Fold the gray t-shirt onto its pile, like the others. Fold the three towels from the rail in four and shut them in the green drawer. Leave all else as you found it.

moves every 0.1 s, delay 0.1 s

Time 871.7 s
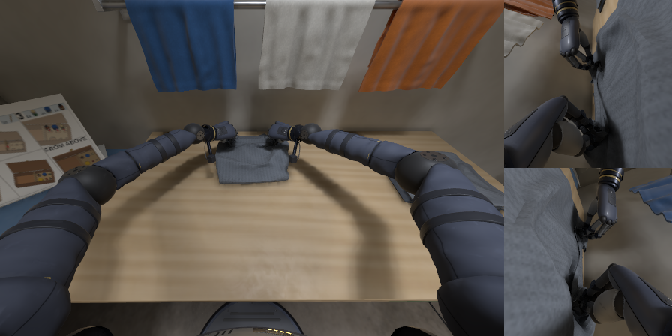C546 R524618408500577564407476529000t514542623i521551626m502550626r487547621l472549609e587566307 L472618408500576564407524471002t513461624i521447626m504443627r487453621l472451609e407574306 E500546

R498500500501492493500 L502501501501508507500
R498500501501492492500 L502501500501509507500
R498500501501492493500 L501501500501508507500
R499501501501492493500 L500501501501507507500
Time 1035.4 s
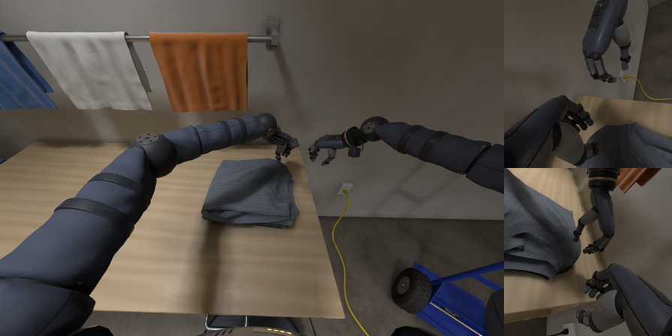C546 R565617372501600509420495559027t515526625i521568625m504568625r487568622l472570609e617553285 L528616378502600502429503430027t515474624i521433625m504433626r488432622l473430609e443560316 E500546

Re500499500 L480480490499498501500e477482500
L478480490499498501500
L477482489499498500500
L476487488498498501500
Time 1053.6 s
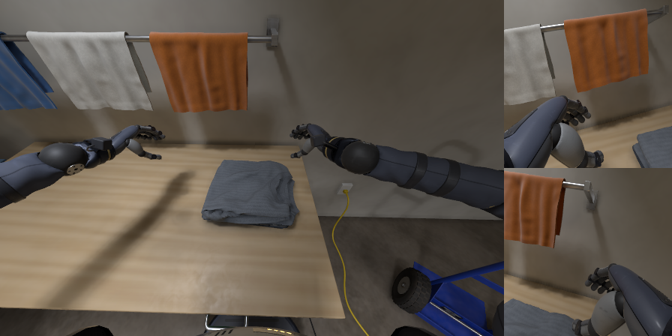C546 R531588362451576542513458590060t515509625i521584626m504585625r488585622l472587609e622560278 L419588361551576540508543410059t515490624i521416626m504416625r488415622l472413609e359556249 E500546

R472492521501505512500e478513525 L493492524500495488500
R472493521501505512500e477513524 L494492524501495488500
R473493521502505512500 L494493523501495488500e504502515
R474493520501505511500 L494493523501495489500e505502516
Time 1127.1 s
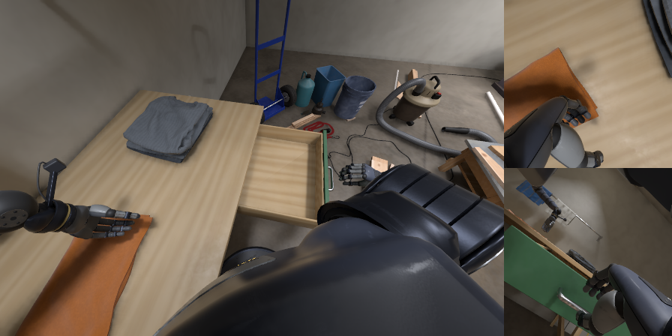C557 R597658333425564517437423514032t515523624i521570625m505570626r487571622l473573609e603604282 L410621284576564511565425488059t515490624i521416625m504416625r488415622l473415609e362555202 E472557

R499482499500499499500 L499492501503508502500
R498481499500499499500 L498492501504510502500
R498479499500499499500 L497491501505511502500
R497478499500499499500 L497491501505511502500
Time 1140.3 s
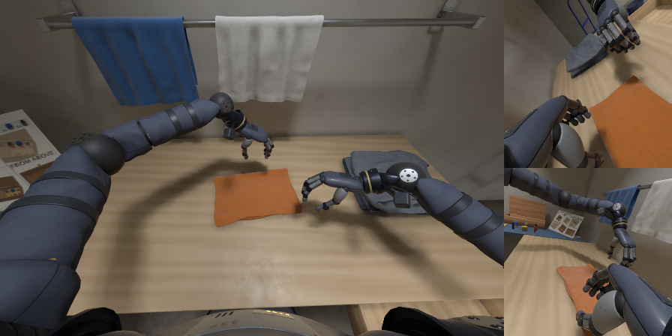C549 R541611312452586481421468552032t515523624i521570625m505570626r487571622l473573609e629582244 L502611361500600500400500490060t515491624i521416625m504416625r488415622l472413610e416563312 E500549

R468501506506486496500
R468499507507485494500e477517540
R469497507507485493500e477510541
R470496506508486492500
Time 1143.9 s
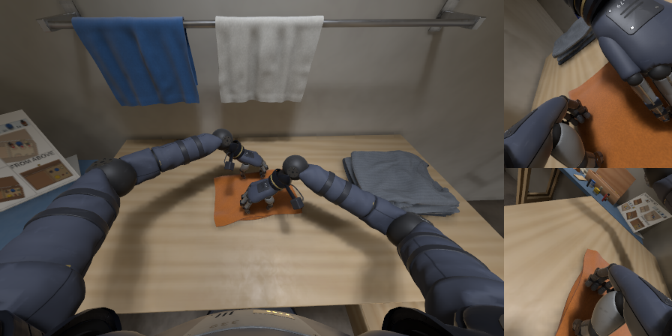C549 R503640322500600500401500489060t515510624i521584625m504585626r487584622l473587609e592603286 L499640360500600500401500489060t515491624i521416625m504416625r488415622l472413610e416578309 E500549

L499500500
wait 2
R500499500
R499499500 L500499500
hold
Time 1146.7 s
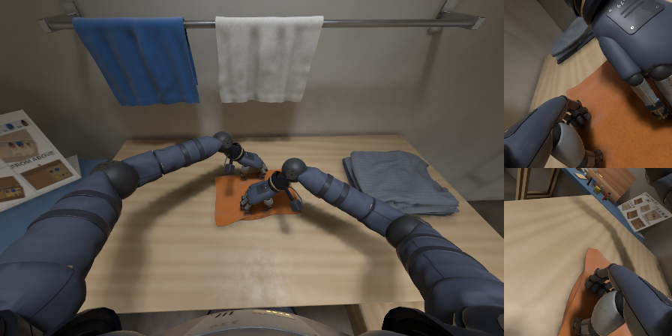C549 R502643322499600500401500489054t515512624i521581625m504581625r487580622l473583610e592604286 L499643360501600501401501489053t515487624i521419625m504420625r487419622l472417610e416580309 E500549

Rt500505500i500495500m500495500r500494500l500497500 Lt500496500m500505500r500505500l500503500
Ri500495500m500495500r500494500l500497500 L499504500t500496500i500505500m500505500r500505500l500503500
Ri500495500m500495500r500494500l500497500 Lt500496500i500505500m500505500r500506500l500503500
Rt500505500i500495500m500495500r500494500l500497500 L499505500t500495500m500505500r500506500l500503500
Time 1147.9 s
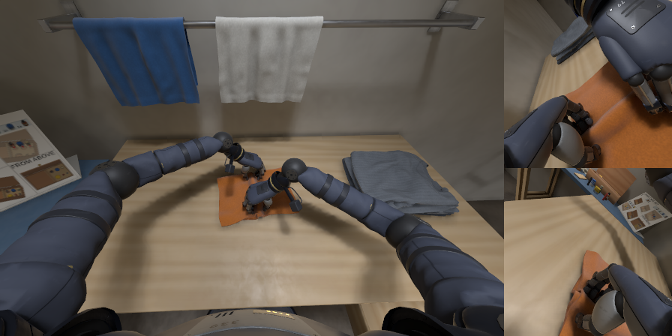C549 R502643322499600501401500489031t514520625i521567626m504566625r487560622l472571610e592604286 L499643360501600501401501489032t515479625i521431626m504434625r488439622l472428610e416580309 E500549

Rt501507500i500493500m500495500r500495500l500495500 Lt500494500i500506500m500505500r500506500l500505500
Rt500507499i500493499m500495500r500494499l500494500 L498505501t500493500i500507500m500505500r500505500l500506500
Rt500508499i500492499m500495500r500494500l500494500 Lt500493500i500507500m500505500r500505500l500506500
Rt501503499i500492499m500495500r500494500l500494500 Lt500493499i500508499m500506499r500506500l500506500
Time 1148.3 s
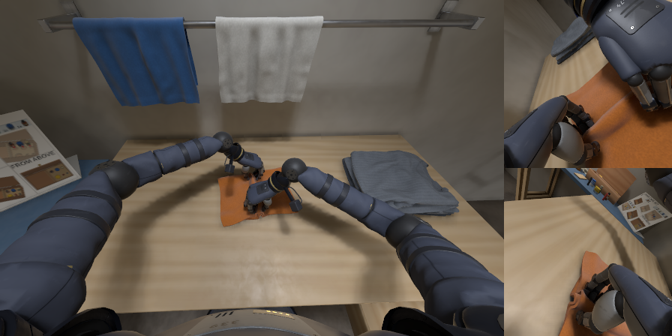C549 R502643322499600501401500489022t514524625i521561626m504561625r487554622l472565610e592604286 L499643360501600501401501489022t515475625i521436626m504439626r487446622l472434610e416580309 E500549

R501504501m500495500r501494500l500494500 Lt500492499i500509499m500506500r500505500l500506500
Ri500494500m500495500l501494500 Lt500492499i500509499m500506500r500505500l501507500
Ri500494500m500495500l501494500 Lt500497499i500503499m500505500l501507500
Ri500493499m500495500l501494500 L499505500m500506499l501507499
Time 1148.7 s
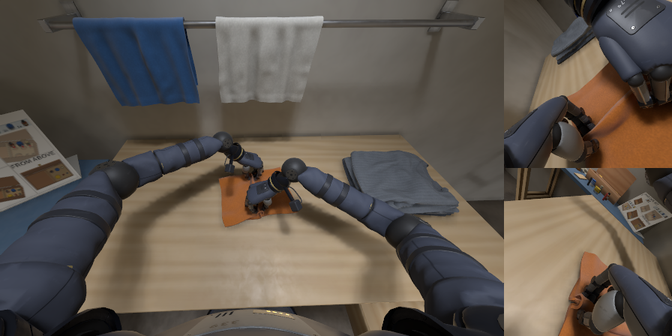C549 R502643322499600501401500489015t514525624i521555626m504555626r487549623l472558610e592604286 L499643360501600501401501489013t515471625i521442627m504445626r487451622l472442610e416580309 E500549

R502505500i500493498m500494500r500499499l500494499 Lm500506499l500506499
Rm500494499l500495499 Lm500506499l500505500
Rt501512499i499494498m500498499 Lt500491499i500505499m500502499r500499499l500501500
Rt503525494i499488495m501495497 Lt501478494i499511496m501505497
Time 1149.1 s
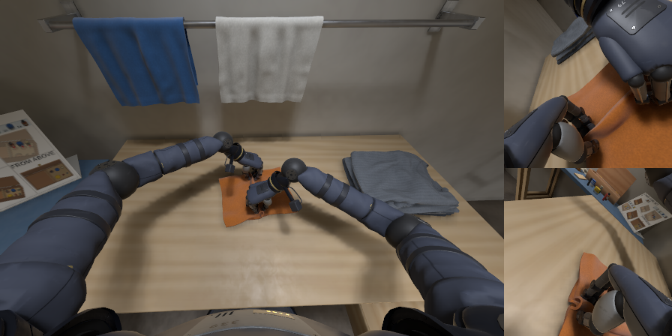C549 R502643322499600501401499489012t514523624i521550626m504550626r488548622l472550609e592604286 L499643360501600501401501489011t516472625i521443626m504449626r487453622l472450609e416580309 E500549

Rt504536488i498482492m501492495 Lt503467488i499518493m501508495r500500499l500500499
Rt505537486i497480491m501490495 Lt503465485i499519492m501510495r500501500l500501500
R501505500m501489495
Rt505536486 L499505501t503468485m501510495
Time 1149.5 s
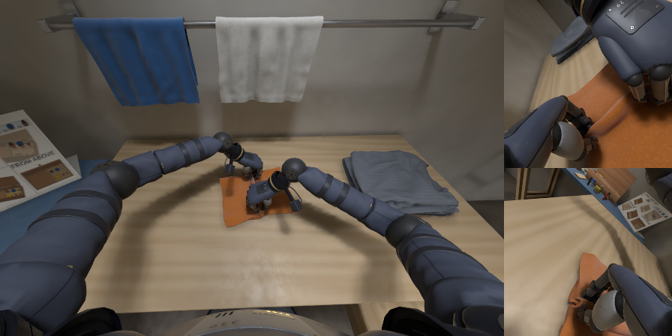C549 R502643322500600501401500489007t514528625i521548625m504551626r487548622l472549609e592604286 L499643360501600501401501489004t516466624i522447625m504449625r487452622l472450609e416580309 E500549

Rt505537485m500489494 Lt503467486m501511495
Rm499489494 L499505500t503467485i496516493
R501504500m500488494 Lm501511495
Rt505537485 Lt503466485i495517493m502512495
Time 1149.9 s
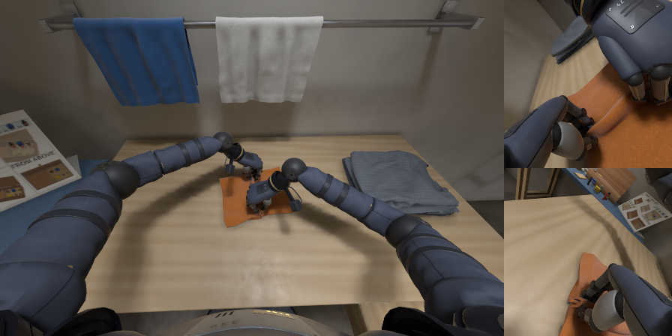C549 R502643322500600501401500489006t514528625i522549625m503550626r487548622l472549609e592604286 L499643360500600501401501489002t516466624i524448625m503450626r487452622l473451609e416580309 E500549

R501505500
hold
L498505501t504465484i497519491
Lt504465484m503511494
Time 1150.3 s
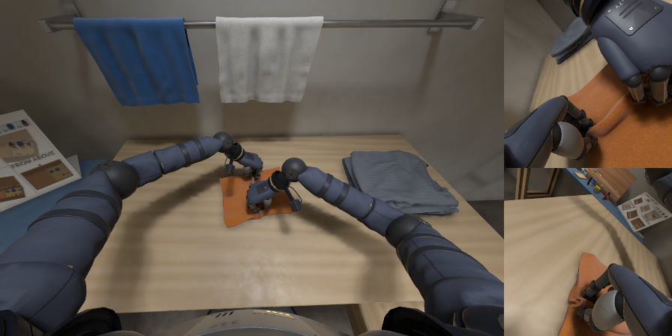C548 R502643323500600501401500489006t515528625i522549625m508550626r487548622l472549609e592604286 L499643360501600501401501489002t515466624i522448626m502451626r487453622l473451609e416580309 E500549

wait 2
Li500520491
L499504502
hold
L498505501
R501504499
hold
R501505500
hold
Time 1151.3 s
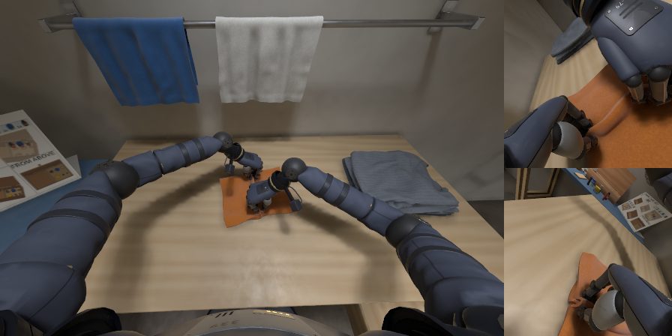C549 R502643322500600501401500489006t515528625i522549625m508550626r487548622l472549609e592604286 L499642360501600500401501489001t515465625i521448626m502451626r487453622l473451609e416580309 E500549

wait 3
R501500499 L499500501
R501496499 L499496501
R501492500 L499492501
R500488500 L499487501
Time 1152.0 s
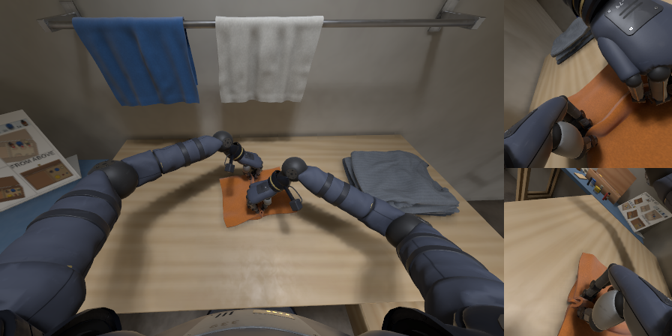C549 R503642322500600500401500489006t515529625i522549625m508550626r487549622l472549609e592603286 L499642359500600500401500489001t515465624i521448626m502451626r487453622l473451609e416579308 E500549

R500486499 L499485501
R500486499 L500485500
R500485500 L501485500
R500484500 L500484501
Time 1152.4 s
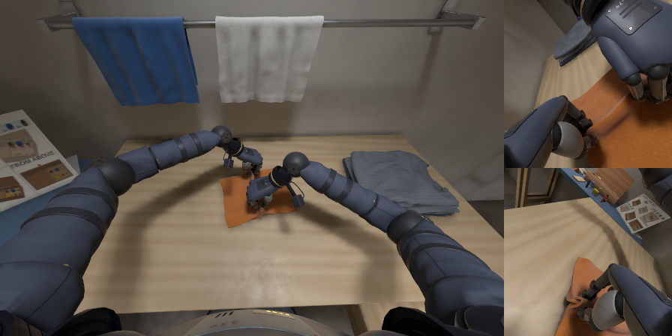C549 R503636322500600500401500489006t515529625i522549625m508550626r487549622l472549609e592601287 L498636360500600500401500489001t515465624i521447626m502451626r487453622l473451609e415577309 E500549

R500483500 L500484500
R500483500 L500483500
R500482500 L500482500
R500482500 L500482500
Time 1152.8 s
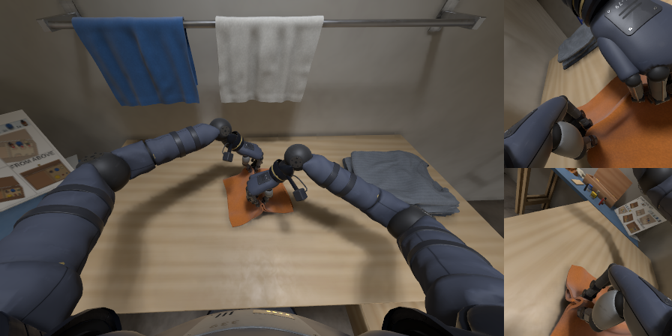C549 R503629322500600500401500489006t515529625i522549625m508550626r487549622l472549609e593599289 L498629360500600500401500489001t515465624i521447626m502451626r487453622l473451609e414573310 E500549

R500482499 L500481500e499489503
R500481500 L500480501e499487503
R500481500 L500481500
R499481499 L500482500
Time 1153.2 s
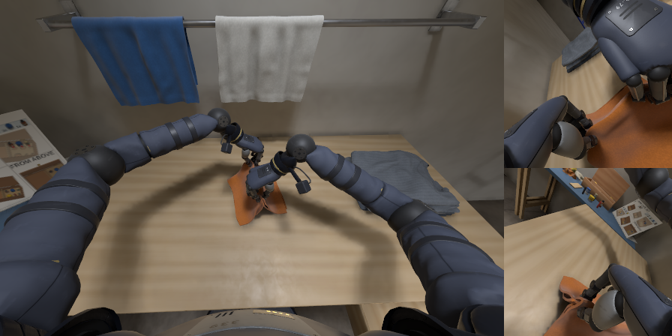C549 R503620322500600500401500489006t515529625i522549625m508550626r487549622l472549609e592596292 L498620360500600500401500489001t515465624i521447626m502451626r487453622l473451609e413568310 E500549

R500481500 L500482500
R500482500 L500481500
R500482500 L500482500
R500483500 L500482500
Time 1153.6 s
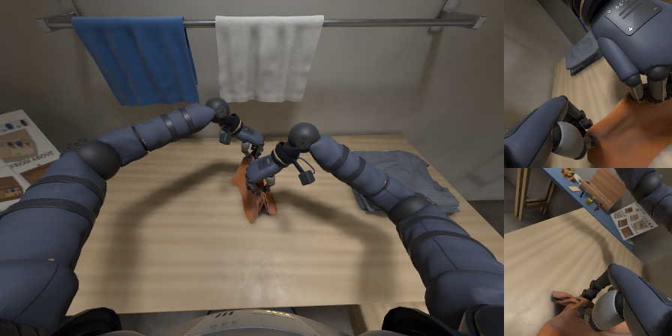C549 R503612322500600500401500489006t515529625i522549625m508550626r487549622l472549609e592592295 L498612360500600500401500489001t515465624i521447626m502451626r487453622l473451609e412565311 E500549

R499483500 L500483500
R500484499 L500484500
R500484500 L500485500
R500485500 L501485500e500488501
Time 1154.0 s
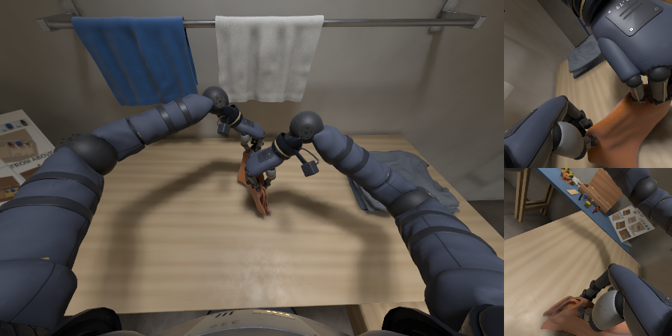C549 R503605322500600500401500489006t515529625i522549625m508550626r487549622l472549609e591589297 L498605360500600500401500489001t515465624i521447626m502451626r487453622l473451609e412562311 E500549

R500486500 L501486500e500488501
R500487500 L500487500e501494501
R500489499 L500489500e500496500
R500490500 L500490500
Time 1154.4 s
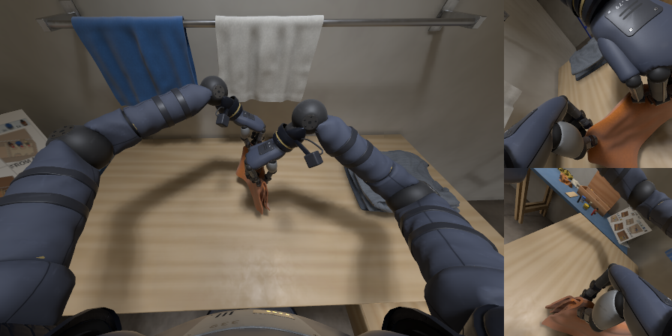C549 R502599322500600500401500489006t515529625i522549625m508550626r487549622l472549609e590586299 L499599360500600500401500489001t515465624i521447626m502451626r487453622l473451609e412558312 E500549

R500494500 L500494500
hold
L500500500
hold
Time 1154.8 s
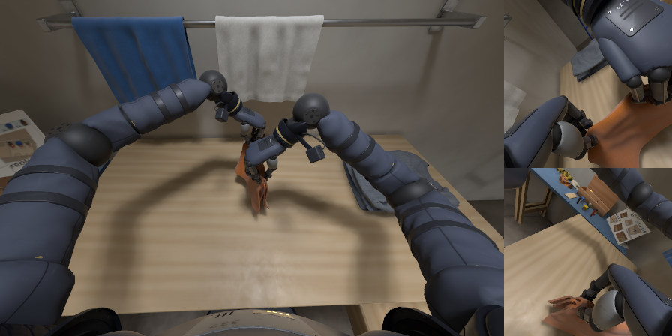C549 R503596322500600500401500489006t515529625i522549625m508550626r487549622l472549609e590585300 L499596360500600500401500489001t515465624i521447626m502451626r487453622l473451609e412556312 E500549

hold
hold
hold
hold
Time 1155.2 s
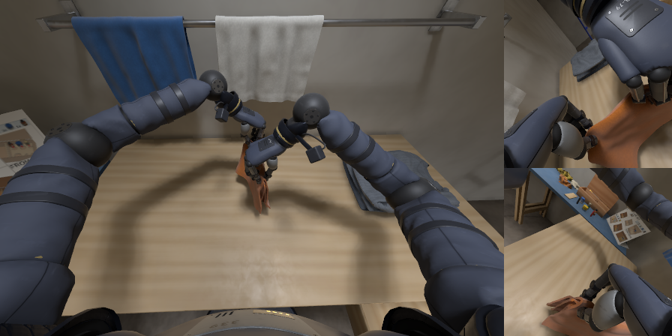C549 R502596322500600500401500489006t515529625i522549625m508550626r487549622l472549609e590585300 L499596360500600500401500489001t515465624i521447626m502451626r487453622l473451609e412556312 E500549

hold
hold
R497495499 L498495500
R495491499500501500500 L496491500500501500500
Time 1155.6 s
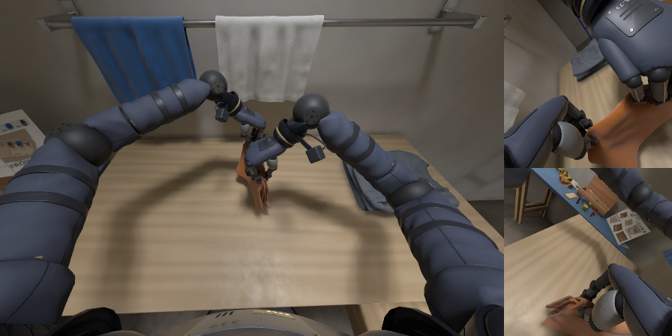C549 R502596322500600500401500489006t515529625i522549625m508550626r487549622l472549609e590585300 L499596360500600500401500489001t515465624i521447626m502451626r487453622l473451609e412556312 E500549

R493488499500502500500 L494488500500502500500
R491487499500502500500 L494487499500502500500
R491486499500502500500 L494485500500502500500
R490485498500503500500 L493485500500503500500
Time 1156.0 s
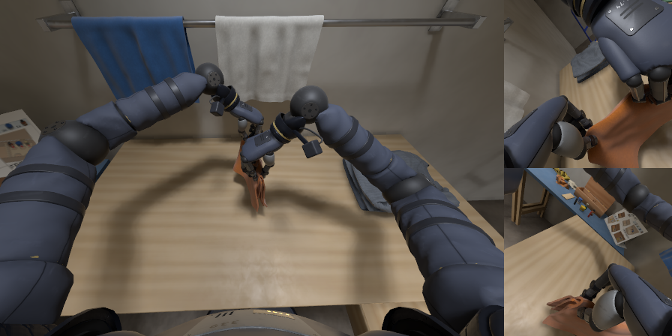C549 R500591322500600500400500491006t515529625i522549625m508550626r487549622l472549609e587582303 L497591360500600500400500491001t515465624i521447626m502451626r487453622l473451609e411555311 E500549

R490484498500503500500 L493484500500503500500
R490483498500503500500 L493484499500503500500
R490484498 L492484500
R490484499500502500500 L492484500500502501500
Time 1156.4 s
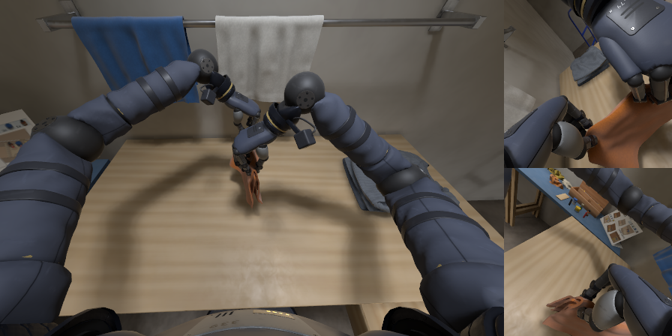C549 R495585321500600500400500495006t514529625i522549625m508550626r487549622l472549609e583578306 L494585359500600500400500495001t515465624i521447626m502451626r487453622l473451609e411552311 E500549

R490485498500503500500 L494485500500503501500
R492486498500503500500 L495486500500503500500
R493489498 L495488500
R494490499500501500500 L496490500500501500500
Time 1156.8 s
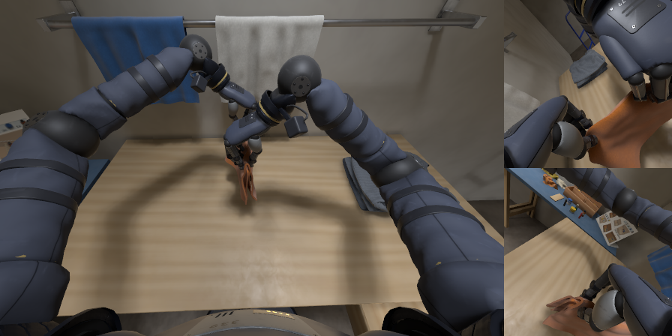C549 R491578321500600500400500499006t514529625i522549625m508550626r487549622l472549609e579574309 L491578359500600500400500499001t515465624i521447626m502451626r487453622l473451609e410549311 E500549

R496494499 L497494500e500494500
Le500495500
hold
hold
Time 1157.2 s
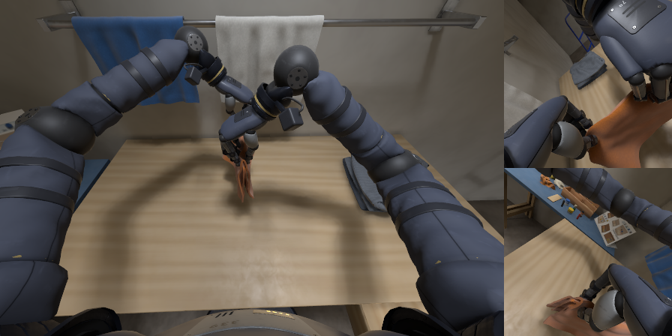C549 R489575321500600500400500500006t514529625i522549625m508550626r487549622l472549609e577572310 L489575359500600500400500500001t515464624i521447626m502451626r487453622l473451609e410547311 E500549

hold
B500500497
B500500491
B500500483
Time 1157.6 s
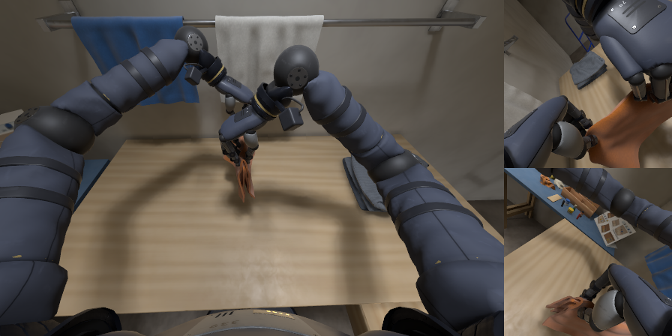C549 R489575321500600500400500500006t514529625i522549625m508550626r487549622l472549609e577572310 L489575359500600500400500500001t515464624i521447626m502451626r487453622l473451609e410547311 E500549

B500500475
L503500500 B500500469
R502500499 B500500463
R502500499500501500500 B500500457
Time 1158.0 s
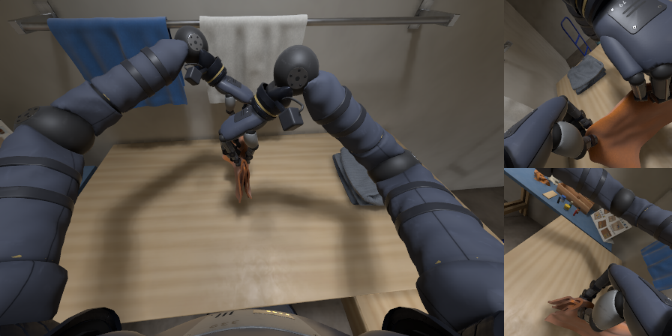C549 R489575321500600500400500500006t514529625i522549625m508550626r487549622l472549609e577572310 L490575359500600500400500500000t516464624i521447626m502451626r487453622l473451609e410547311 E500549

L501500500500501500500 B500500450
B500500445
B500500440
B500500436
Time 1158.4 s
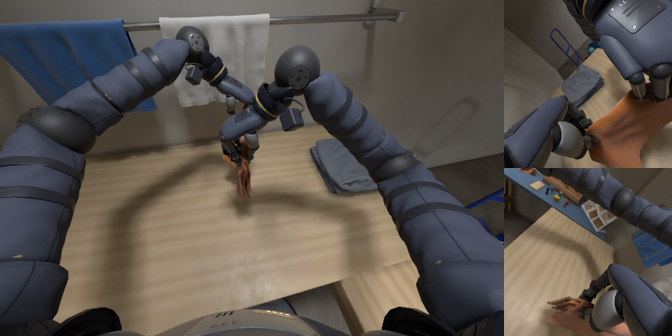C549 R490575321500600500400500501006t513529625i522549625m509550626r487549622l472549609e577572310 L490575359500600500400500501000t516464624i521447626m502451626r487453622l473451609e411547311 E500549

B500500431
B500500427
B500500424
R501500500 B500500421
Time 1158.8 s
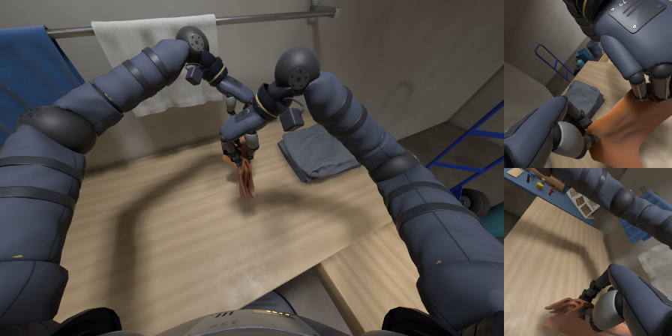C549 R490575321500600500400500501005t512529624i522548625m509550627r487549622l472549609e577572310 L490575359500600500400500501000t517464624i521447626m502451626r487453622l473451609e411547311 E500549

L501500499 B500500419
B500500418
B500500417
B500500416
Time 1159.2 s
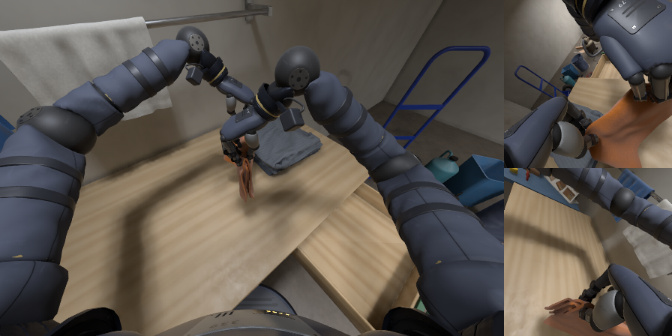C549 R490576321500600500400500501005t511529624i522548625m509550627r487549622l472549609e577572310 L490576359500600500400500501000t518463624i520447626m502451626r487453622l473451609e410547311 E500549

B500500416
B500500416
B500500418
B500500420
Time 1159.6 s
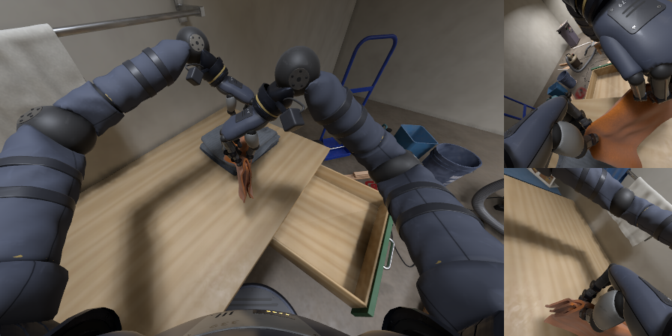C549 R490576321500600500400500501005t511529624i522548625m509550627r487549623l472549609e577572310 L490576359500600500400500501000t518463624i520447626m502452626r487453622l473451609e410547311 E500549

L500499500 B500500423
B500500426
B500500429
B500500433
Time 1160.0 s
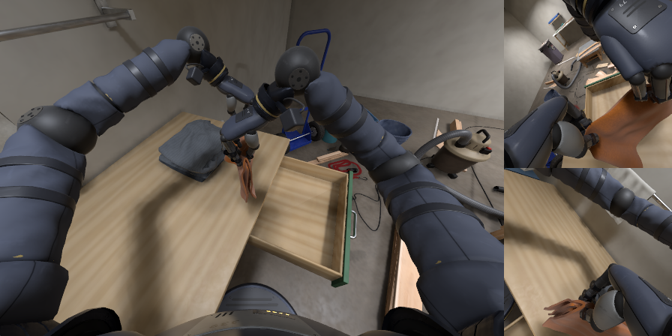C549 R490576321500600500400500501005t510529624i522548625m509551627r487550623l472549609e577572310 L490576359500600500400500501000t519463624i520447626m502452626r487453622l473451609e411547311 E500549

B500500438
B500500444
B500500449
L498500499 B500500455
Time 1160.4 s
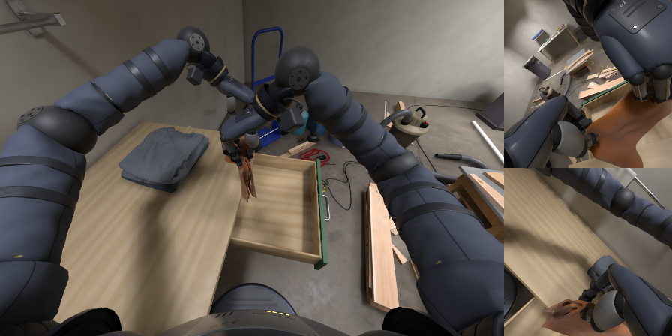C549 R490576321500600500400500501005t509530624i522548625m509551627r487550623l472549609e577572310 L490575360500600500400500501000t520463624i520446626m502452625r487453622l473451609e410547311 E500549

B500500460
R499500499 B500500467
B500500474
L499499500 B500500481
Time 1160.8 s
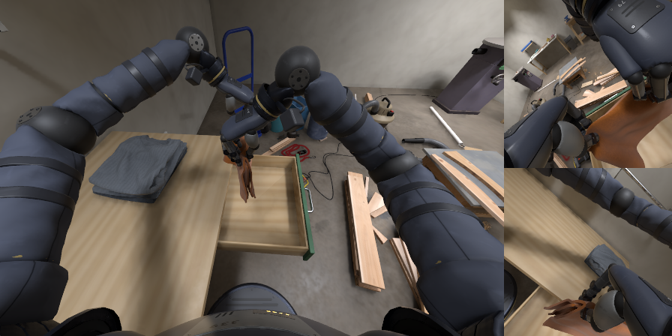C549 R490576321500600500400500501004t509530624i522547625m509551627r487550623l472549609e577572310 L490576359500600500400500501000t520463624i520446626m502453625r487453622l473451609e410547311 E500549

B500500487
R498499500
Rr501494497 L499500500
hold
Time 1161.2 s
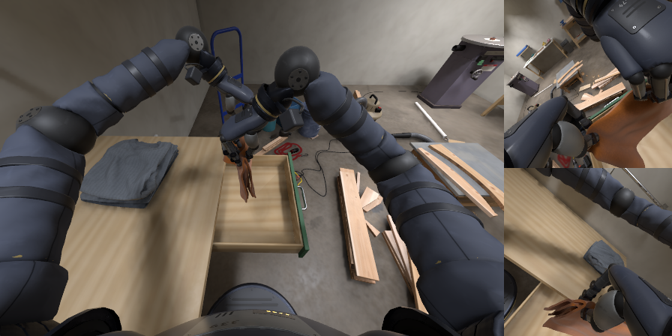C549 R489575321500600500400500501004t508530624i522547625m509551627r487550623l472549609e577572310 L490575359500600500400500501000t520463624i520446626m502453625r487453622l473451609e410547311 E500549

R500500499
hold
hold
hold
